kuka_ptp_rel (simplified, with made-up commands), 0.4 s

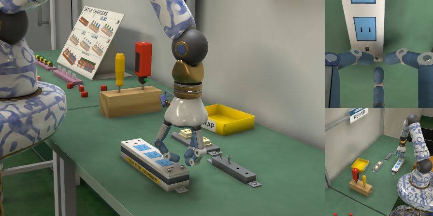R joints 67 41 -12 107 14 34 -33, 169 -436 56, 0 1 -100, 58 -81 -1, 20, tips 0 -18 133, 16 9 133, -16 9 133. Torso joints 589. Base. Camera -674 -937 467, 80 53 -28, 56 -83 3

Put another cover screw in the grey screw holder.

PTP_REL {A1 0.56, A2 0.53, A3 0.23, A4 0.12, A5 0.14, A6 -0.66, A7 -0.51}
GRIP(19.5)
